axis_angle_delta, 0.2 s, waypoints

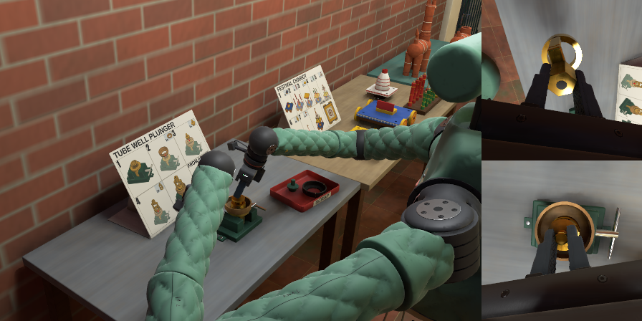R 690 -147 135, 35 5 -94, 15 -99 0, 15. L 630 227 241, 31 -1 -95, 83 -48 28, 29. Camera 80 1105 1008, 38 -79 -48, -89 -45 2

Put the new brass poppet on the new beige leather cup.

right position: 0.0 0.0 -1.1; rotation: 0.76 -0.57 0.30 0.1; gripper: 0.1
left position: 0.0 0.0 0.1; rotation: -0.18 -0.98 -0.11 0.2; gripper: 0.0
